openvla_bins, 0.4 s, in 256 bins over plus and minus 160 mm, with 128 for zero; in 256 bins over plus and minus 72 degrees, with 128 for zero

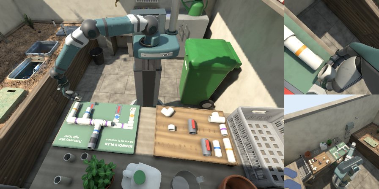R -494 24 982, 62 52 58, -78 32 54, 35, tips 15 22 124, 24 72 125, 7 72 125. Base. Camera 1732, -2 -61 -79

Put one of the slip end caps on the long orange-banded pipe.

127 134 136 128 128 128 55 128 128 128 128 128 128 128 128 128 128 128 128
